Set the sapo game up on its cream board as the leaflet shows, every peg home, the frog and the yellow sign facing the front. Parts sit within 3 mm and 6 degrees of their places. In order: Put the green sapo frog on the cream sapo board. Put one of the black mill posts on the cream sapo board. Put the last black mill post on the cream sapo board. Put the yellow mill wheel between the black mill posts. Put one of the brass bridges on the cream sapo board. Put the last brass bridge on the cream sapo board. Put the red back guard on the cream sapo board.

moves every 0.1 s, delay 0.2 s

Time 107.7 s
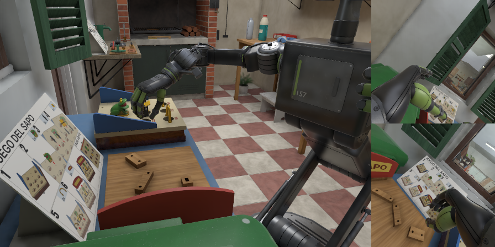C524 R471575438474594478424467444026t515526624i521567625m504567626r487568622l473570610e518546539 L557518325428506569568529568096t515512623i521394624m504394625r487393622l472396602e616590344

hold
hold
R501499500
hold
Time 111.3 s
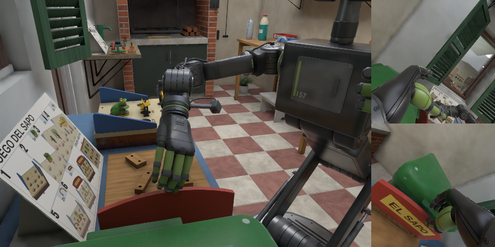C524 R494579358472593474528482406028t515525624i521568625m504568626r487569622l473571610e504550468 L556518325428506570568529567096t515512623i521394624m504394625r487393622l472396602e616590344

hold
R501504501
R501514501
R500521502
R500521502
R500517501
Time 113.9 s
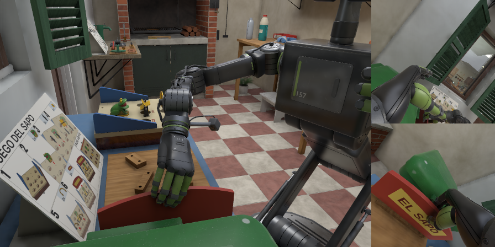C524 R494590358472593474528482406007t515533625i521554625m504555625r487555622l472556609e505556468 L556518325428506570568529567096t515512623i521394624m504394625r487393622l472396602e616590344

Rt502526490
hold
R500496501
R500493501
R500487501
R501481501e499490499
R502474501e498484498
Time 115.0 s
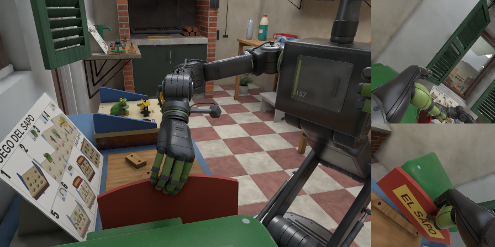C524 R494580358472593474528482406006t517533625i521555626m504554625r487553621l473555609e504550468 L556518325428506570568529567096t515512623i521394624m504394625r487393622l472396602e616590344

hold
R500497503
R495490512500503500500
R489482523500506500500
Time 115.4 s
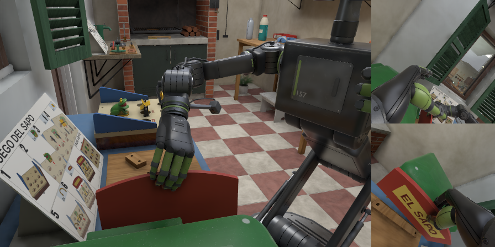C524 R493579358472593474528482406006t517533625i521555626m504554625r488553621l473555609e504549467 L556518325428506570568529567096t515512623i521394624m504394625r487393622l472396602e616590344

R482476534500509500500
R478475542501512500500
R476476545501513499500t499525490m501492495
R476477545501512499500
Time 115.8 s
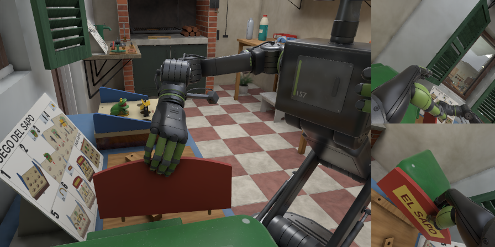C524 R487572369470593478518483403006t517533625i521555626m504554625r488553621l473555609e501545479 L556518325428506570568529567096t515512623i521394624m504394625r487393622l472396602e616590344

R476477545501512500500e498488533
R476477544501513500500e500488533
R476478545501513500500e501489530
R475479545501513499500e503489529
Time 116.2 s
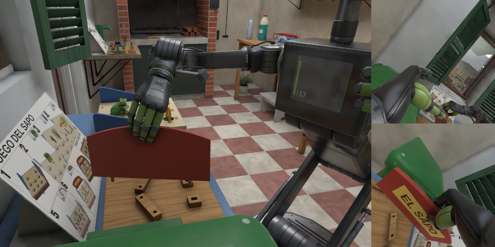C524 R478564386467593484502484401006t517533625i521555626m504554625r488553621l473555609e500542491 L556518325428506570568529567096t515512623i521394624m504394625r487393622l472396602e616590344

R475480545501513499500
R476481545501513500500
R476480546501513500500t498525490r500499500
R475481546501513500500
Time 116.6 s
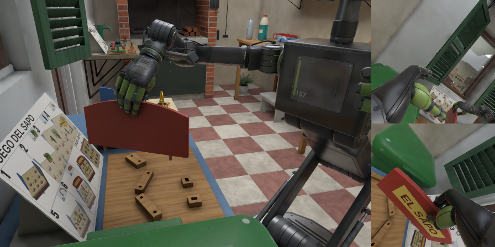C524 R465555408466594493480485403006t517533625i521555626m504554625r488553621l473555609e502537507 L556518325428506570568529567096t515512623i521394624m504394625r487393622l472396602e616590344

R475482545501513500500
R475483545501513500500
R475483546501513500500e507491518
R475485547502513499500
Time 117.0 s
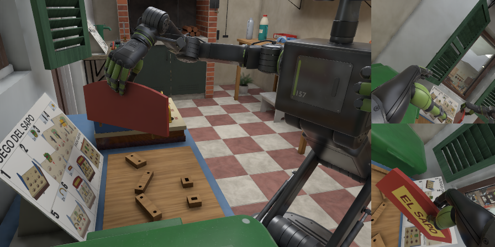C524 R455548426465594500463486408006t516533625i521555626m504554625r488554622l473555609e504535514 L556518325428506570568529567096t515512623i521394624m504394625r487393622l472396602e616590344

R475486547501513499500
R475487546501513500500
R475489546501513500500
R475491547501514500500
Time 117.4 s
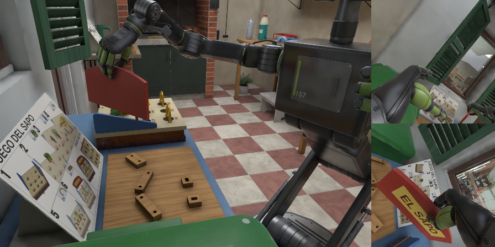C524 R444543446467594508446488417006t516533625i521555626m504554625r488554622l473555609e507533522 L556518325428506570568529567096t515512623i521394624m504394625r487393622l472396602e616590344

R475493547502514500500
R474495548502514500500
R474498546501513501500e502496504
R475502546501513501500e501497503
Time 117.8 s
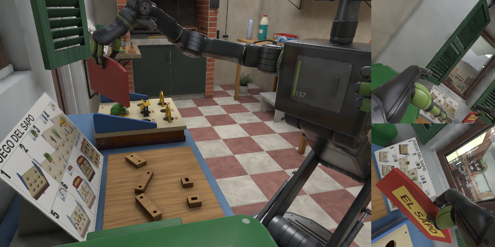C524 R432539467470594516430489430006t516533625i521555626m504554625r488554622l473555609e509532525 L556518325428506570568529567096t515512623i521394624m504394625r487393622l472396602e616590344

R475506547501514500500e501499501
R475512546501514500500e498500498
R477518542502512501500e500503500
R479525539502511500500
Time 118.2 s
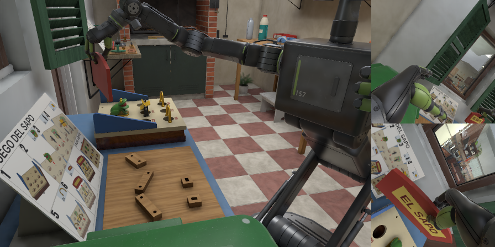C524 R418542491475594523415491448006t516533625i521555626m504554625r488554622l473555609e510531526 L556518326428506570568529567096t515512623i521394624m504394625r487393622l472396602e616590344

R482534533501510500500
R486540526501508501500
R491540517501505501500
R496535510t497525490m500491495r500498499
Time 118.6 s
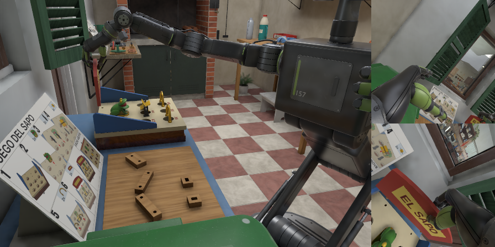C524 R410553505479594528409492460006t516533625i521555626m504554625r488554622l473555609e509534526 L556518326428506570568529567096t515512623i521394624m504394625r487393622l472396602e616590344

R500526503500501500500
R501517501
R501507500
hold
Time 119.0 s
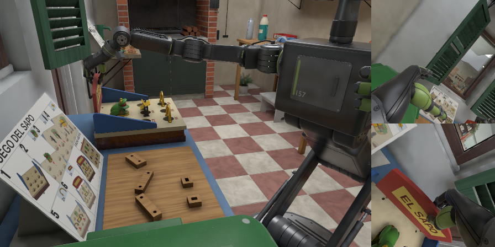C524 R407569511481594529407492465006t516533625i521555625m503554625r488553622l473555609e510539528 L556518326428506570568529567096t515512623i521394624m504394625r487393622l472396602e616590344

R502497499
hold
hold
R503500499500501500500
R503502498500501499500
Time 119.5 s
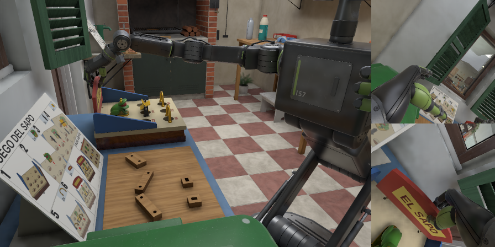C524 R407572511481594529407492465006t516533625i521555625m503554625r488553622l473555609e510540528 L556518325428506570568529567096t515512623i521394624m504394625r487393622l472396602e616590344

R503503498
R502502499
R501502500
R501502500
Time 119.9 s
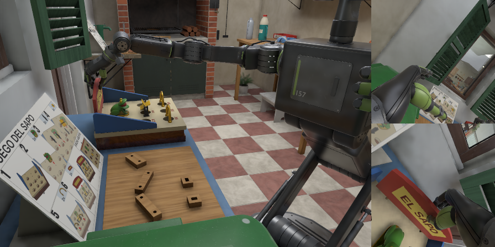C524 R407574510482594529406493465006t516533625i521555625m503554625r488553622l473555609e510541528 L556518325428506570568529567096t515512623i521394624m504394625r487393622l472396602e616590344

R502501499
hold
hold
hold
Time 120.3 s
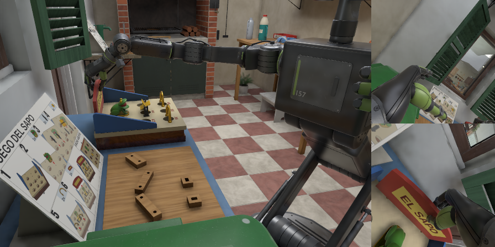C524 R407575510482594529406493465006t516533625i521555625m503554625r488553622l473555609e510541528 L556518325428506570568529567096t515512623i521394624m504394625r487393622l472396602e616590344

hold
hold
R502496499
hold
hold
R502497499
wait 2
R502501500
R501505501
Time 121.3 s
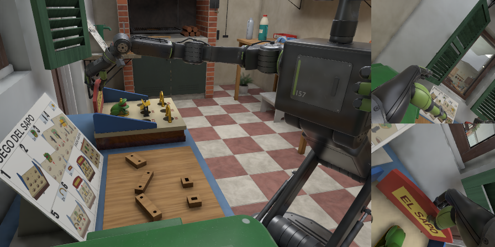C524 R407575510482594529406493465006t516533625i521555625m503554625r488553622l473555609e510541528 L556518325428506570568529567096t515512623i521394624m504394625r487393622l472396602e616590344

R501506500500500499500t497525490m502490495r500499500
R501503499
R502500499
Rm500491496
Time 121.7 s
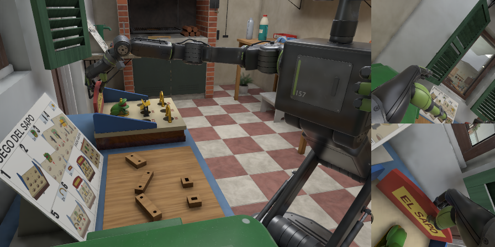C524 R407578510483594529406494466006t516533625i521555625m505554625r487554622l473555609e510542528 L556518326428506570568529567096t515512623i521394624m504394625r487393622l472396602e616590344

hold
hold
R501499499t498514496i499492497m500495498
Rt500501500i500499500m500499500r500499500
Rt500498500i500502500m500502500r500502500l500502500
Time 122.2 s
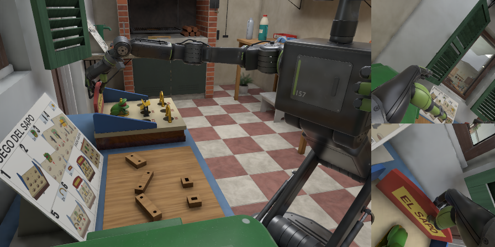C524 R407578510483594529406493466007t515533625i521555625m505554625r487554622l473555609e510542528 L556518325428506570568529567096t515512623i521394624m504394625r487393622l472396602e616590344

Rt500497500i500504500m501504500r500504500l500504500
Rt500493499i500509499m501508500r500514500l500509500
Rt500489499i500514500m500513500r500512500l500513500
Rt500494499i500511500m499511500r500508499l500511500
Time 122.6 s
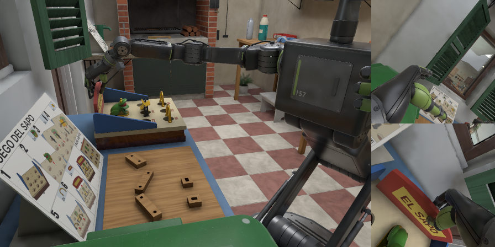C524 R407578510483594529406494465013t515530625i521558626m506557625r487556622l473557609e510542527 L556518325428506570568529567096t515512623i521394624m504394625r487393622l472396602e616590344

Rt500498500i500505500m498507500r500506500l500509500
Rt500502500r500504500
Rr500503500
R502496500
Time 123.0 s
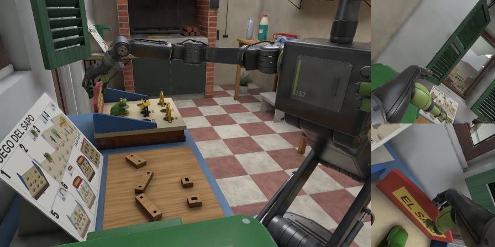C524 R407578510483594529406494465031t515523624i521569625m505569625r487568622l473570609e510542527 L556518325428506570568529567096t515512623i521394624m504394625r487393622l472396602e616590344

R502491500
R501482500
R501473500
R504469502t500493500i500508500m500508500r500507500l500507500
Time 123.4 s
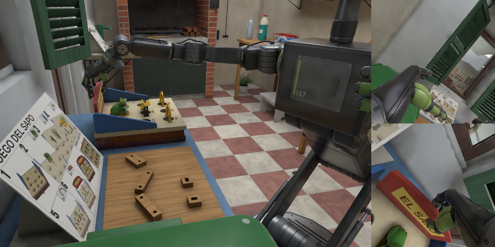C524 R407576510483594529406494465030t515524624i521569625m504569625r487570621l473572609e510542528 L556518326428506570568529567096t515512623i521394624m504394625r487393622l472396602e616590344

R510472506
R519477512m500506500r500506500e513492520
R529481520i500502500
R536483525
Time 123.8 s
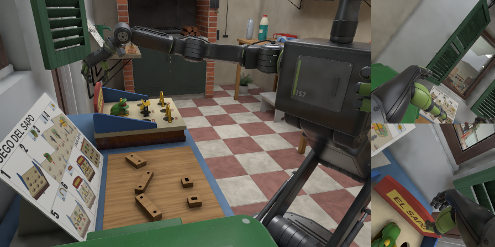C524 R410564512482594529406493465042t515519624i521576625m504576625r487576622l473578609e510538528 L556518325428506570568529567096t515512623i521394624m504394625r487393622l472396602e616590344

R539486527
R539489527
R538491526
R536492524
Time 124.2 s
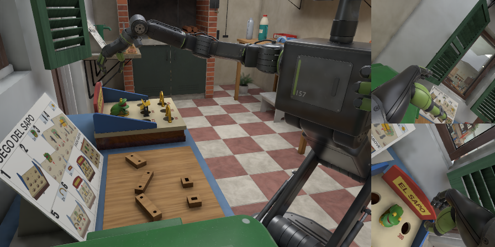C524 R425558523482594530406493466045t515517624i521577625m504577625r487577622l473579609e521537543 L556518326428506570568529567096t515512623i521394624m504394625r487393622l472396602e616590344

R531494520
R522497514
R510498507
hold
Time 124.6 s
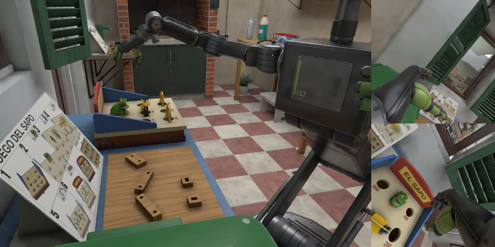C524 R439556532482594530406493466045t515517624i521577625m504577625r487577622l473579609e534538555 L556518326428506570568529567096t515512623i521394624m504394625r487393622l472396602e616590344

hold
hold
hold
hold
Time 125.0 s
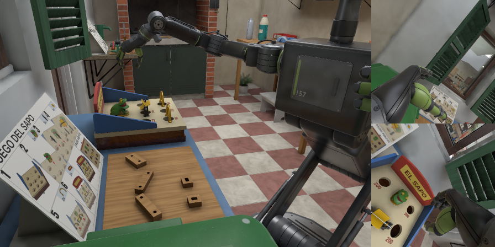C524 R440556533483594530406494466045t515517624i521577625m504577625r487577622l473579609e537537556 L556518325428506570568529567096t515512623i521394624m504394625r487393622l472396602e616590344

hold
hold
hold
hold
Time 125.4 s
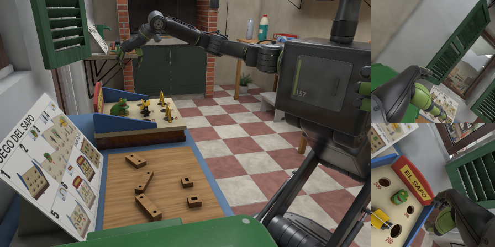C524 R440556534483594530406494466045t515517624i521577625m504577625r487577622l473579609e536537556 L556518326428506570568529567096t515512623i521394624m504394625r487393622l472396602e616590344

hold
hold
hold
hold
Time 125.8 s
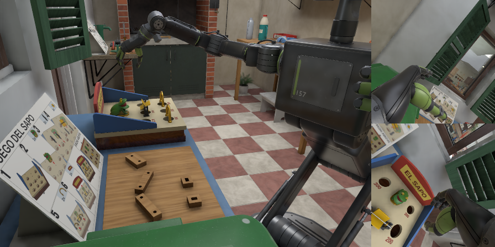C524 R440556534483594530406494466045t515517624i521577625m504577625r487577622l473579609e536537556 L556518326428506570568529567096t515512623i521394624m504394625r487393622l472396602e616590344

done
